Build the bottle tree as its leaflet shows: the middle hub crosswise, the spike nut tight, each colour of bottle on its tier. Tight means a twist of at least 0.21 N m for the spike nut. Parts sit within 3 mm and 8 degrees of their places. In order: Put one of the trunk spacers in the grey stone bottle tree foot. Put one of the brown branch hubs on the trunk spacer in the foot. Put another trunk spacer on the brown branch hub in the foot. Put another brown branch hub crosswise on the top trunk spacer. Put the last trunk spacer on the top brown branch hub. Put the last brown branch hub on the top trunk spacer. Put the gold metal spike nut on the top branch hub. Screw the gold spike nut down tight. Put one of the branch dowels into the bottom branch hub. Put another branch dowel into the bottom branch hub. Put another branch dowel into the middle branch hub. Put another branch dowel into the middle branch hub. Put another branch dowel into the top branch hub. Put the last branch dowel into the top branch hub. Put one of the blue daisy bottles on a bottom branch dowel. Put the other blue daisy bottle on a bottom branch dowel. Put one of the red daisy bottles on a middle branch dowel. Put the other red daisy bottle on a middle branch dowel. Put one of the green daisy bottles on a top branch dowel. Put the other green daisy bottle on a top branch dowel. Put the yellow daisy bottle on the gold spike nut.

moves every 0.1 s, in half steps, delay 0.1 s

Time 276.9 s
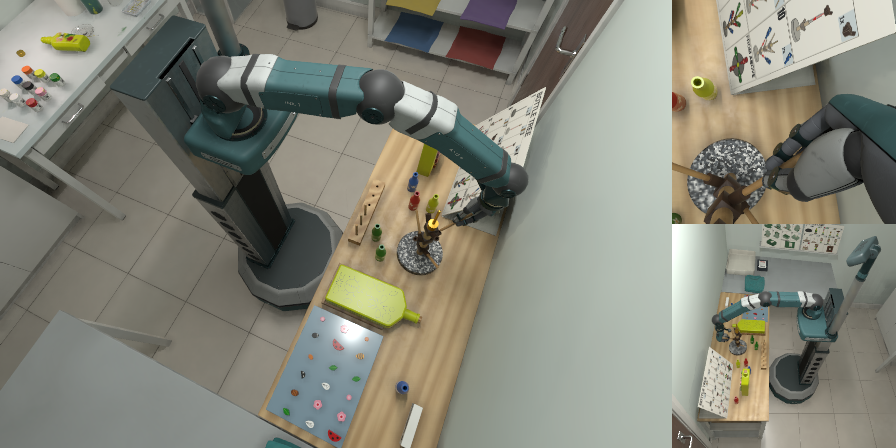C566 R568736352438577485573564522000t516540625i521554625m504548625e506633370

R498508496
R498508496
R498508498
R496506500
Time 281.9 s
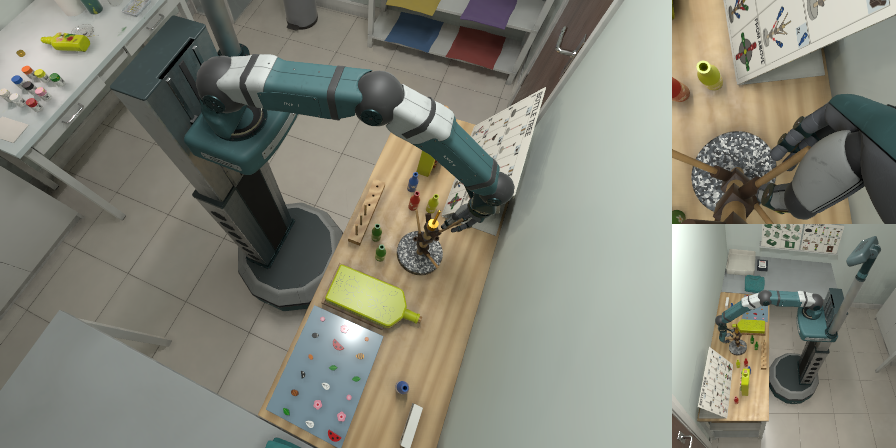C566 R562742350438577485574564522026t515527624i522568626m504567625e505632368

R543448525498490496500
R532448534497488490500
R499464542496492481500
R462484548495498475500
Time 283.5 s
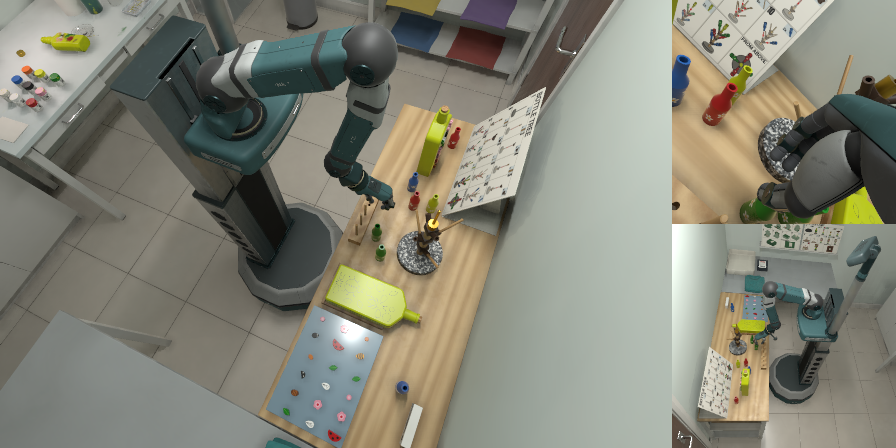C566 R509752374502600504595500469024t515528624i522567626m504566625e502614372

R458528483493498505500
R477516487495498505500
hold
hold
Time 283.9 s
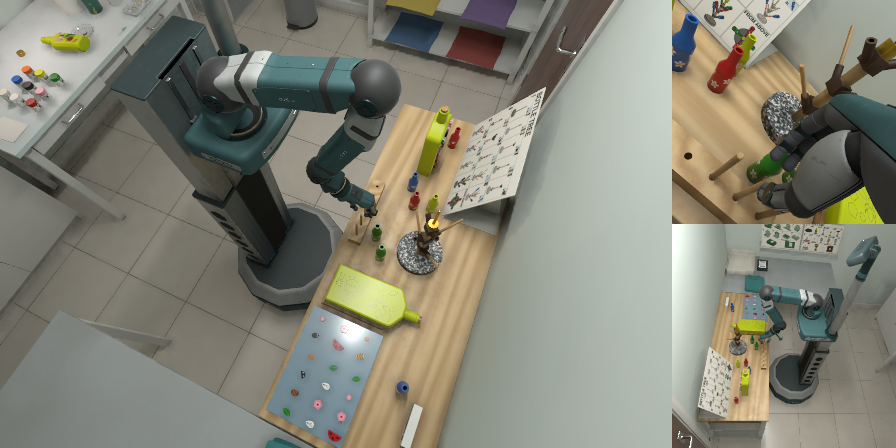C566 R499758372500600501595500467024t515528624i522567626m504566625e503624366

hold
hold
R500522498
R502542498
R502542498
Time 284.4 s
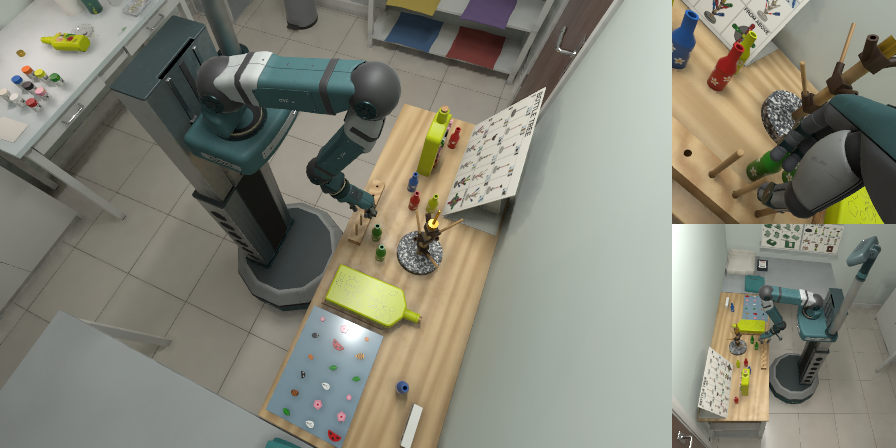C566 R499760371500600500595500467024t515528624i522567626m504566625e503626366

R500532498
R498518500
hold
hold
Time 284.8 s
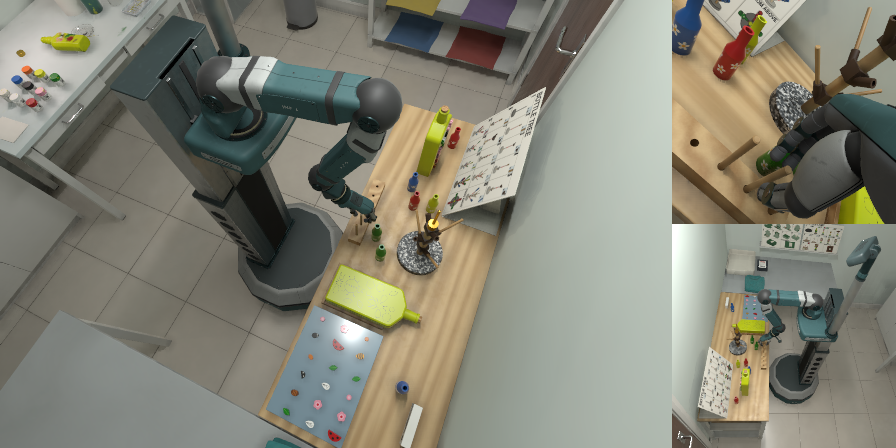C566 R499767371500600500595500467024t515528624i522567626m504566625e505633365

hold
Rt500505500i500493500m500495500
hold
Ri500493499m500495500
Rt500504500i500493499m500495500
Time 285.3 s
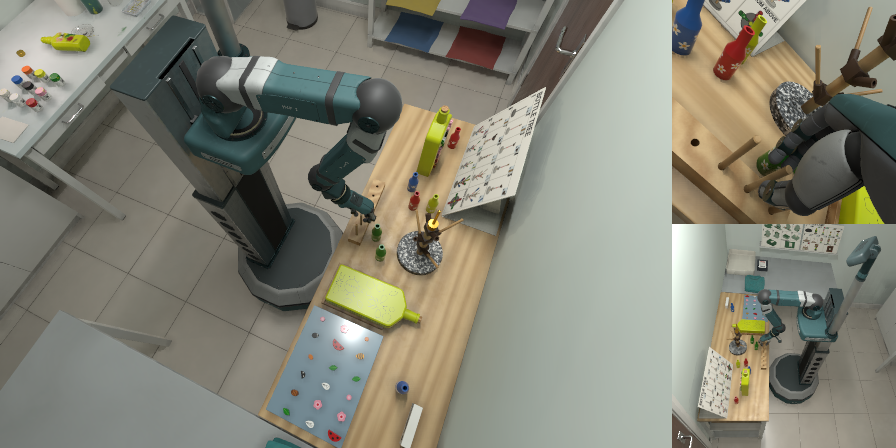C566 R499767371500600500595500467016t515531624i522561626m504563625e505633365

Rt500504500i500494500m500495500
Rt500504500i499495500m500495500
Rt500504500i499495500m500494500
Rt500505500m500494500
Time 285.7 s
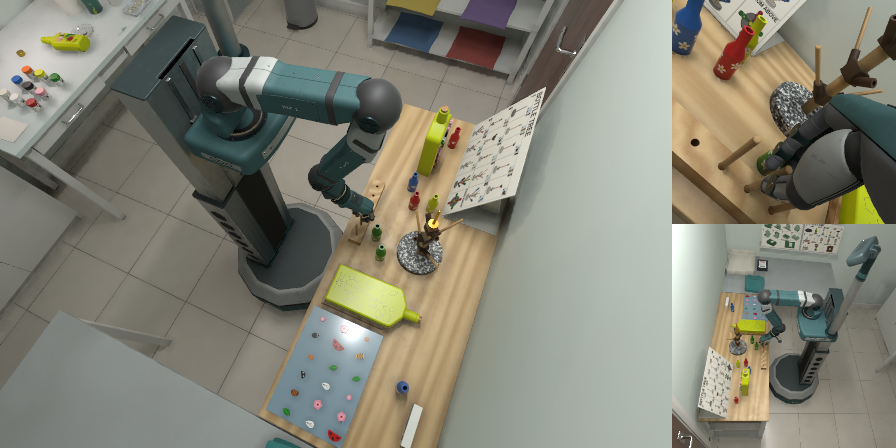C566 R499767371500600500595500467005t515535624i521554626m504557626e505633365

Rt500505500
Rt500503499i500497499m500499499
R500488500
R500466500
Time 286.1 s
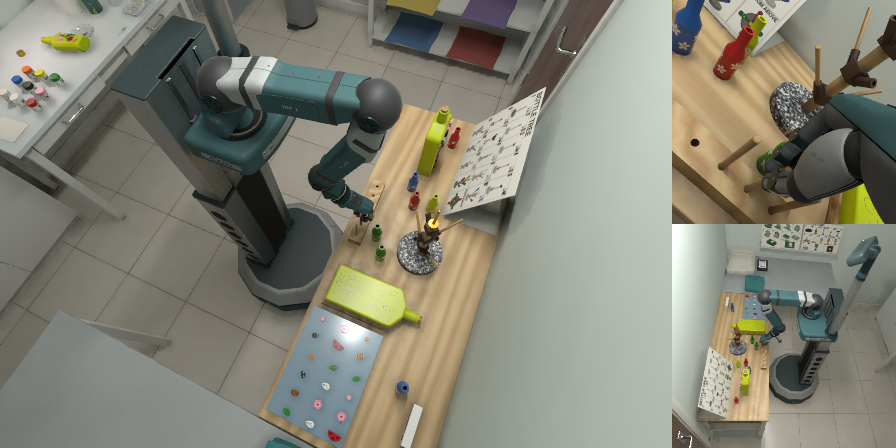C566 R499767371500600500595500467000t515538625i521551626m504553626e505633365

R502446496502504498500t500504499m500497499
R509436493504510496500
R518430486513522491500
R531426477522538484500
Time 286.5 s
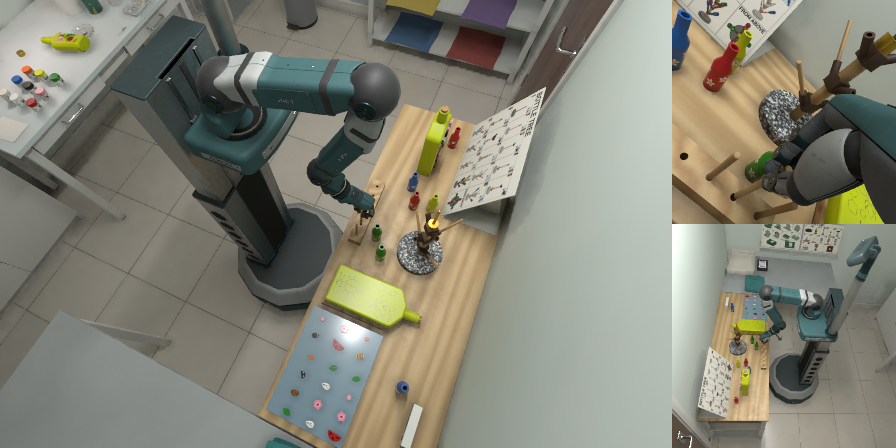C566 R500757371501600502593499464000t515538624i521550625m504553626e502622365

R540422468527548479500
R540422464529552477500
R537428456531554475500
R532440447529554473500
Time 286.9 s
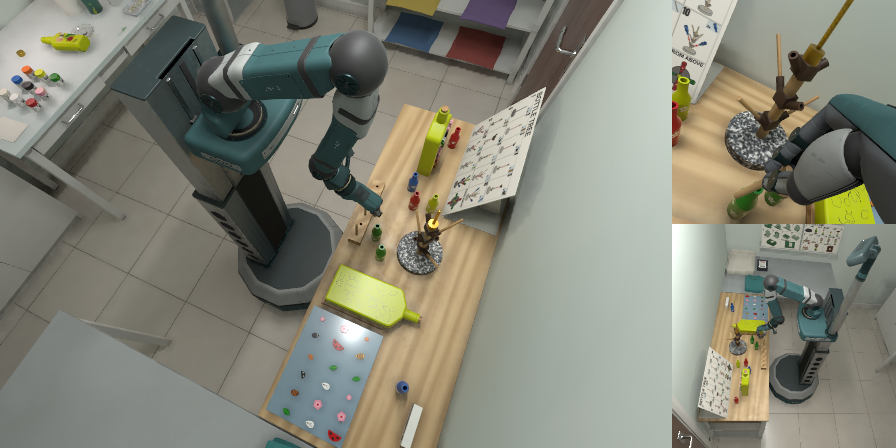C566 R508740365518597517576497436000t515538625i521550625m504553626e495605364

R526456435526554471500
R521472422524554471500
R518484417522550470500
R511492421517544474500
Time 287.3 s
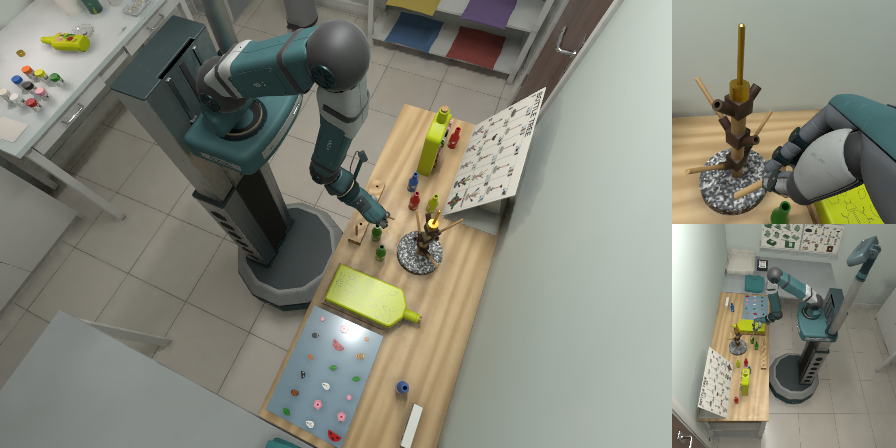C566 R516729352546586523545500410000t515538625i521550625m504553626e488599358

R511500437512532479500
R517512462508518487500
R516514480503508492500
hold
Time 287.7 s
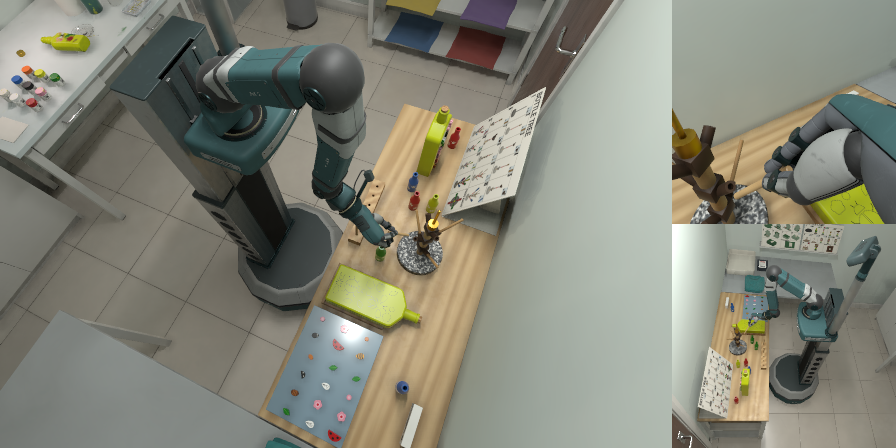C566 R520729340564575519523506403000t515538625i521550625m504553626e487603351

hold
R498500500500500500500
hold
R502502500498500498500
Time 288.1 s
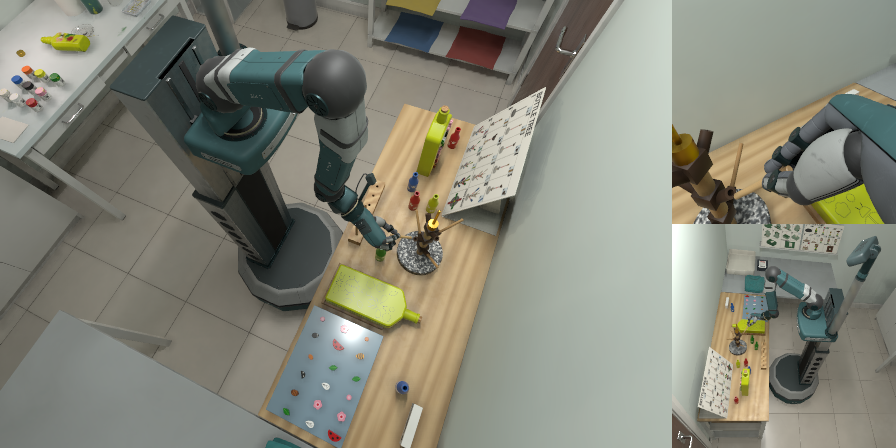C566 R521730338565574518521506402000t515538625i521550625m504553626e487604350

R502502500496498496500
R504504502495498495500
R506504503493498493500
R506504501495498493500
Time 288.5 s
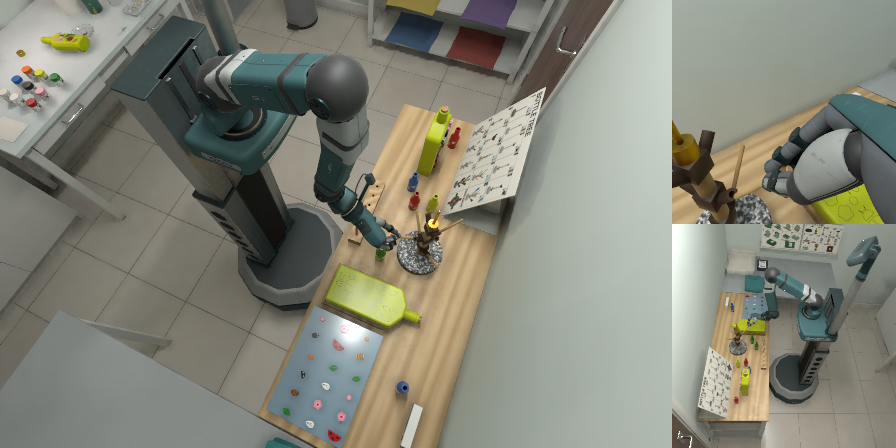C566 R521730339567573517522503403000t515538625i521550625m504553626e488607350

R506506501496498496500
R506506499
R504506498
R502508498
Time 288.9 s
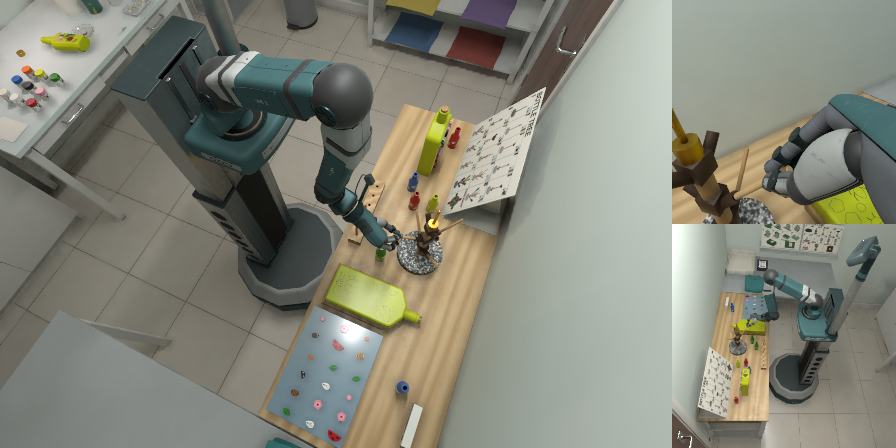C566 R523731339569571516524499403000t515538625i521550625m504553626e490610349

R504508498
R506506499
R506506501498498500500
R508508503496496500500
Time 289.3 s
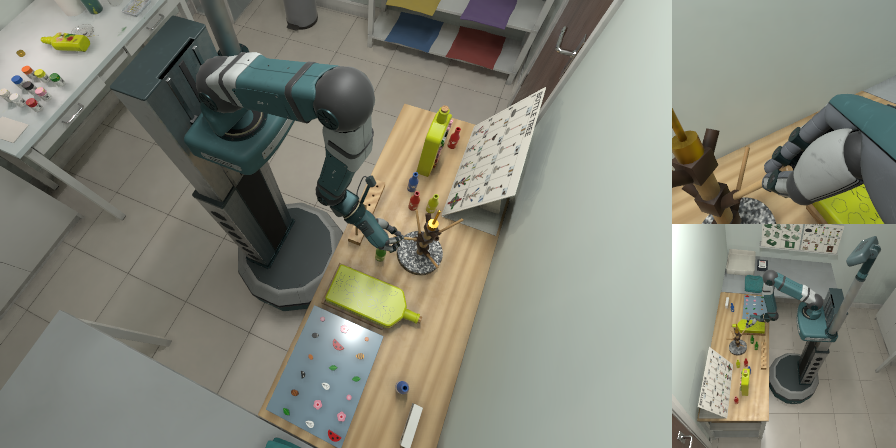C566 R524733338569571516524499403000t515538625i521550625m504553626e490611349

R511512505494494499500
R515516506494494497500
R517518506494494497500
R513514506
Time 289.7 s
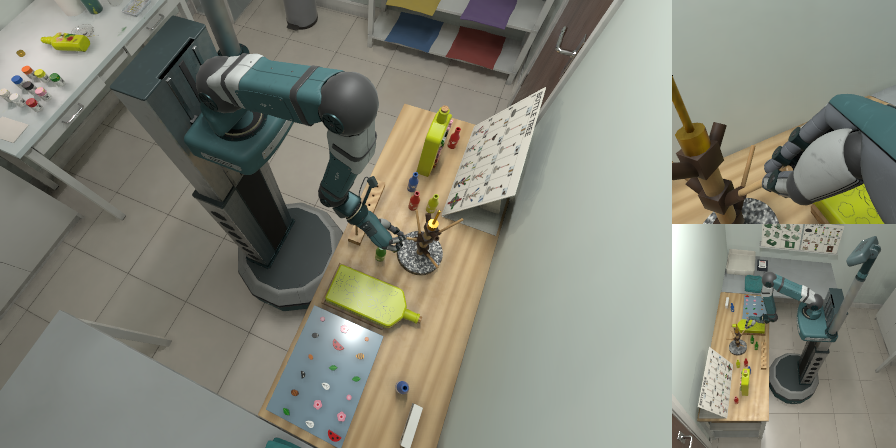C566 R526736339569571516527495404000t515538625i521550625m504553626e492615350

R508506503498498500500
hold
hold
R500502500t499502499i500499500m500499499
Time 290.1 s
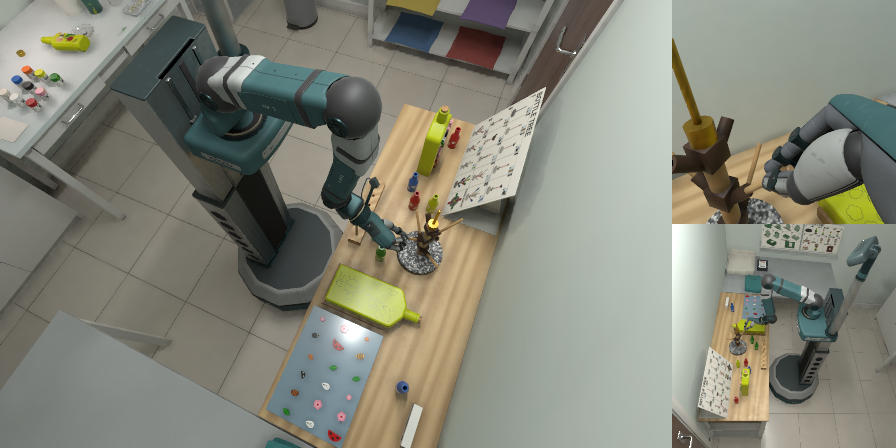C566 R528737340569571516529493405000t515539624i521550625m504553626e494617350

Rt500499500i500501500m500499500
Rt500498500i500502500m500502500
Rt500496500i500505500m500504500
Rt500490500i500513500m500509500
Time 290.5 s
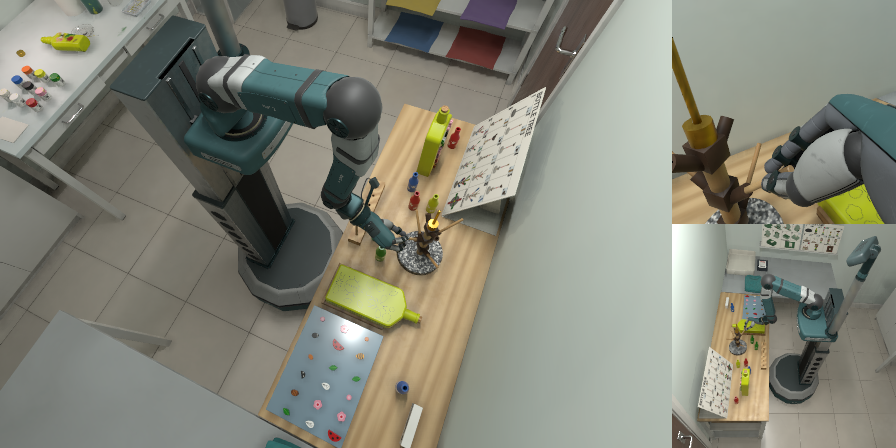C566 R528738340569571516529493405001t515537624i521551625m504554626e494618350

Rt500488500i500516500m500514500
Rt500493500i500512500m500510500
Rt500497500i500505500
hold
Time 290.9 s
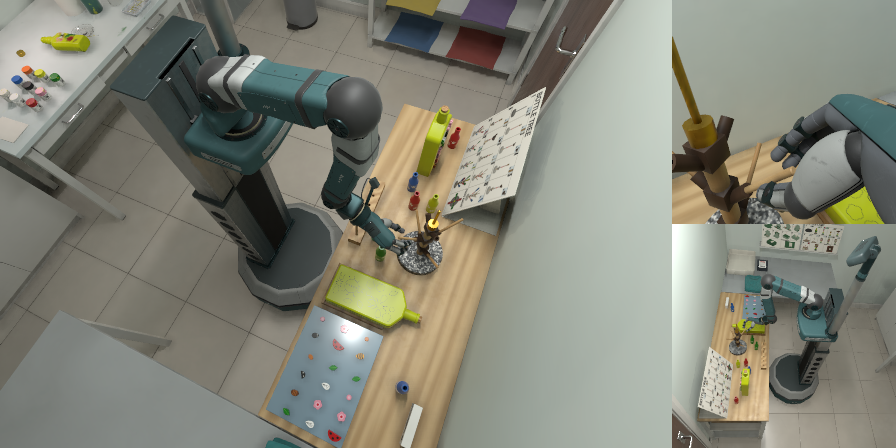C566 R528738340569571516529493405026t515527624i521567625m504567626e494618350

hold
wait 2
R484482496500502500500t500502500m500499500
R466466496498504502500t500501500i500499500
R448464514487494509500
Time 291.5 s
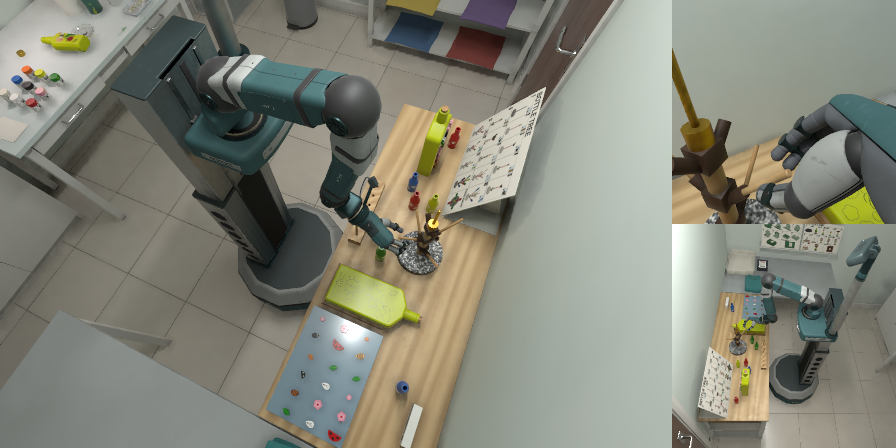C566 R526735339569571515528493404026t515527625i521567625m504567626e493616350

R441474539476482517500
R451502559473470527500
R466528570474460533500
R475544574476456535500
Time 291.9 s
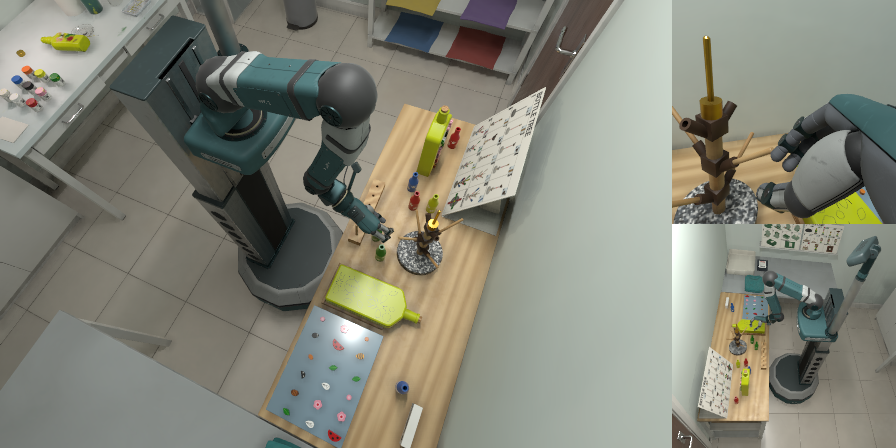C566 R514733348555583512545483412025t515527625i521566625m504567626e491611351

R477550574478454536500
R479552572480452534500
R484552571480452532500
R484552569480450530500
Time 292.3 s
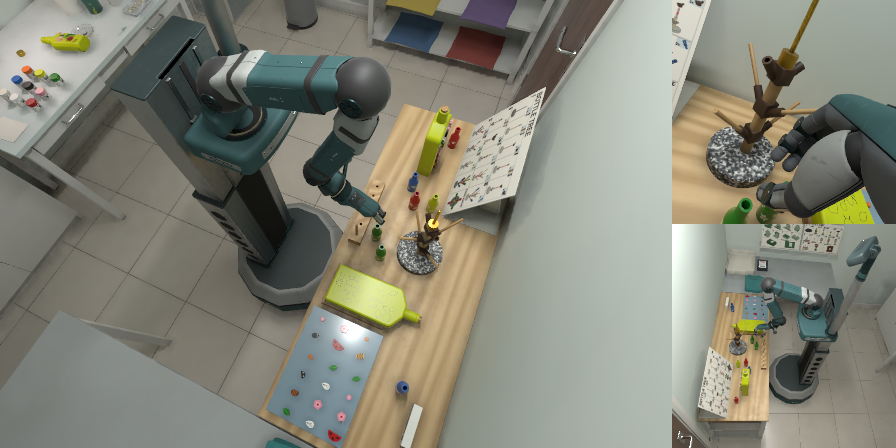C566 R508744363528595511576486436025t515527625i521566625m504567626e498616359

R484550567481450528500
R485542561483454524500
R488536551488462519500
R492526537492472513500
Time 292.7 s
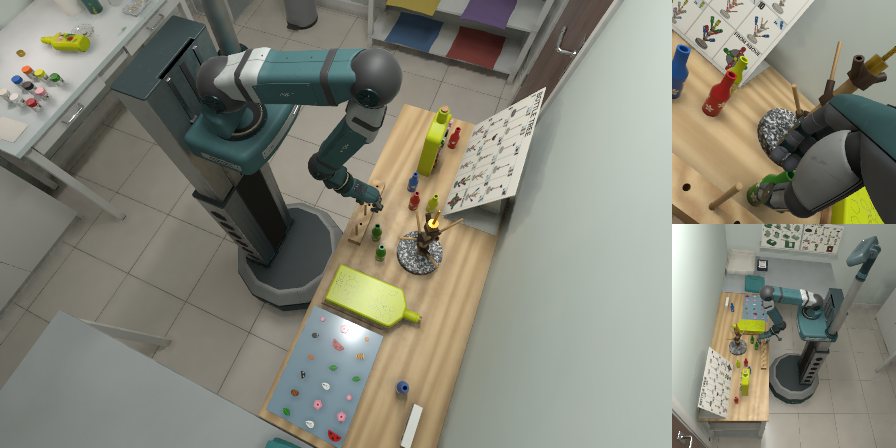C566 R504755376506600503595495468025t515527625i521566625m504567626e503621370

R495518526495480509500
R498508514497490506500
hold
hold
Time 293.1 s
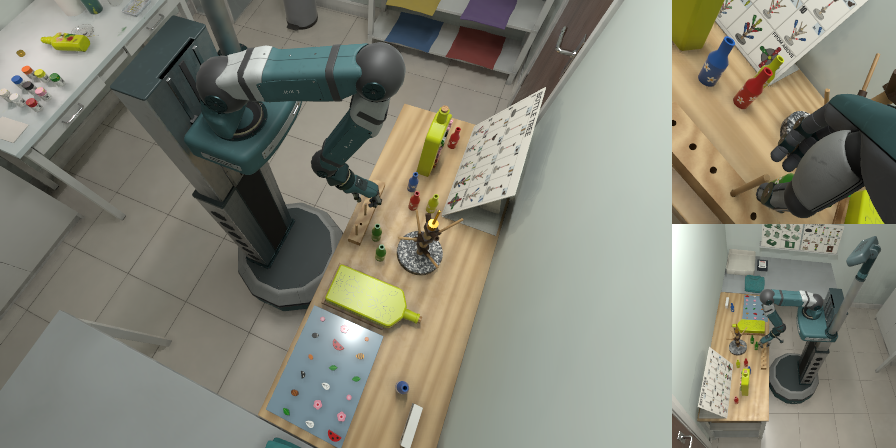C566 R502758380500600500598500480025t515527625i521566625m504567626e505623376

hold
R500522500
R500542500
R500542500
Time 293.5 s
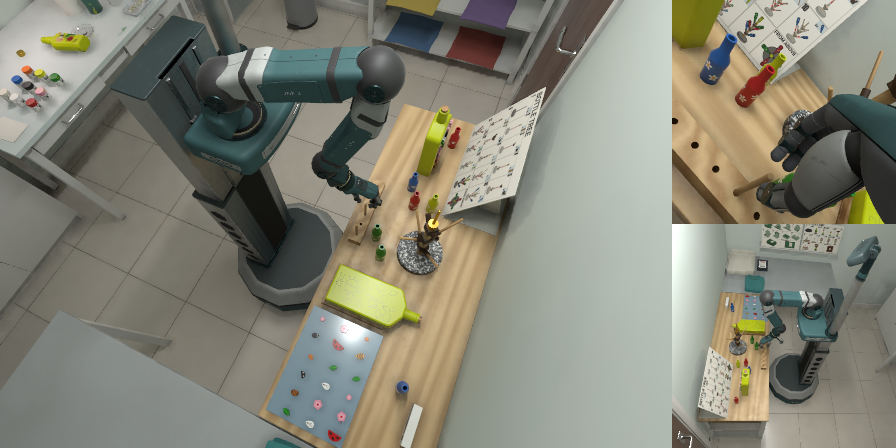C566 R502761380500600500598500480025t515527625i521566625m504567626e506625376

R500532500
R500518500
hold
hold
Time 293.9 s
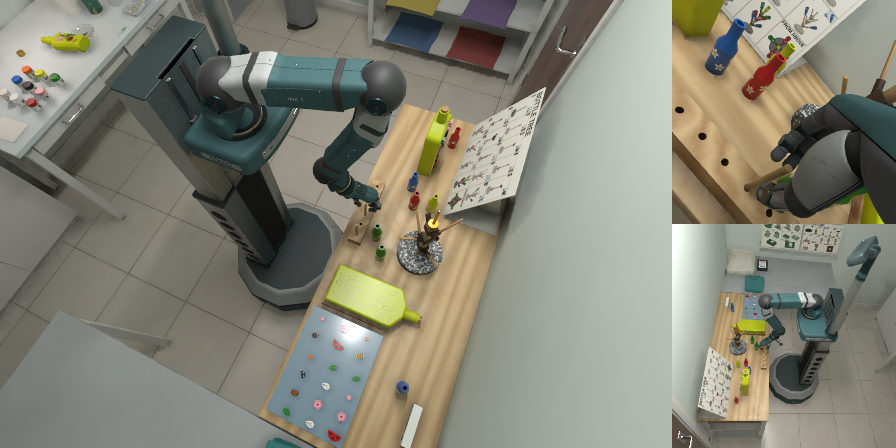C566 R503767380500600500598500479025t515527625i521566625m504567626e507633375

hold
Rt500505500i500495500m500494500
hold
Rt500505500i500495500m500494500
Rt500505500i500495500m500494500
Rt500505500i500495500m500494500
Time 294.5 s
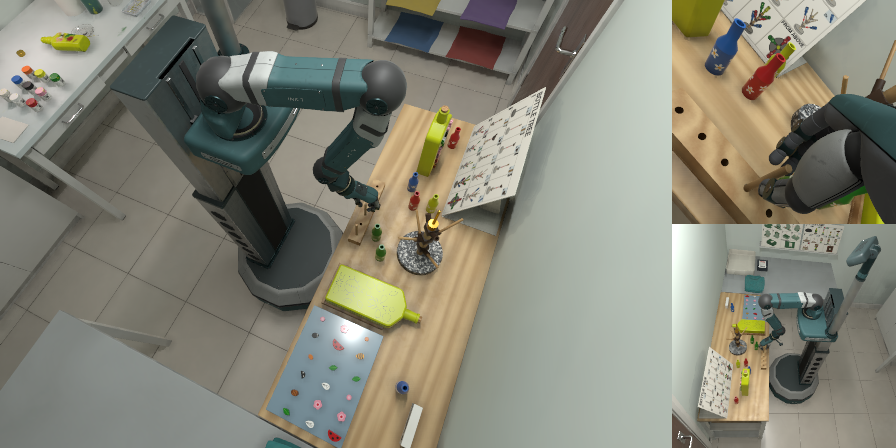C566 R503767380500600500598500479015t516532625i521561625m504561626e507633375

Rt500505500i500495500m500494499
Rt499505500i500495500m500494499
Rt499505500i500494500m500495500
R500488500i500495500
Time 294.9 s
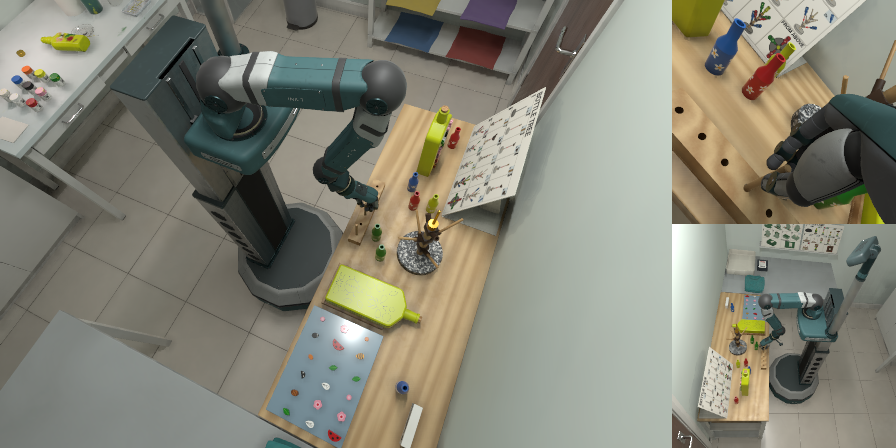C566 R503767380500600500598500479002t515537625i521555626m504554625e507633375

R500466500t500503498i500498498m501500499
R504448498498496500500i500499498
R510440499494490503500
R522440499487476509500
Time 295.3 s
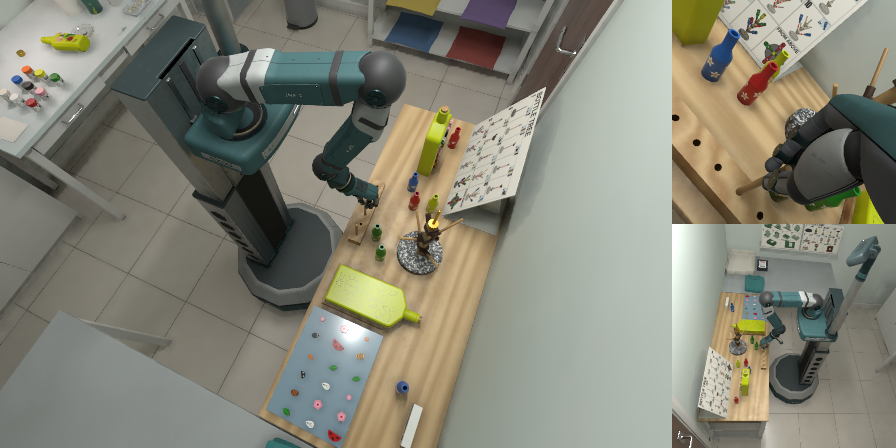C566 R503760380500600499598500480000t515539624i521553625m504553625e506626376

R534440500478462514500
R544440499472450515500
R549438498470446517500
R549436498472444517500
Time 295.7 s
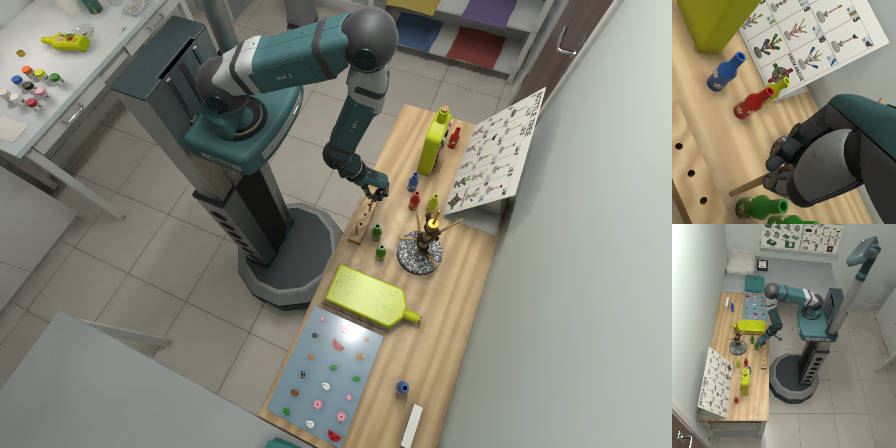C566 R509747379494598484600507506000t515539624i521553625m504554625e500606380

R549436498472444517500
R549436498472444515500
R549436498474442515500
R547438495474442515500
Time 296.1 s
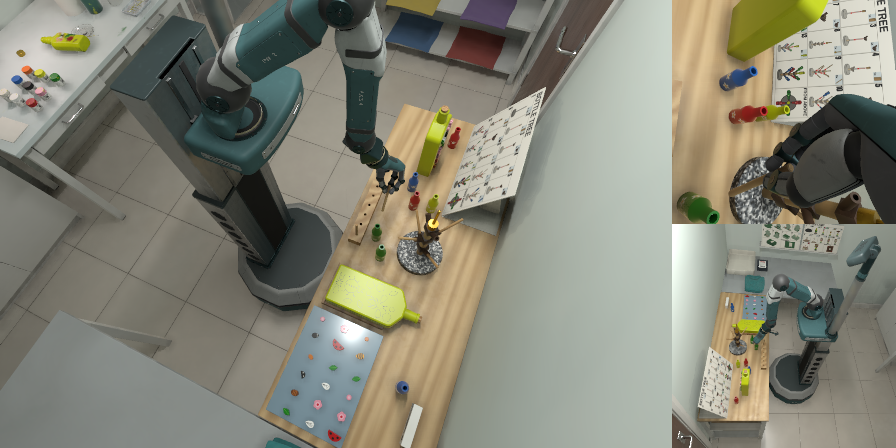C566 R520733378495592460587524543000t515539624i521553625m504554625e490590384

R547440495474442515500
R545440493476442513500
R543442491476442513500
R539450491478444514500
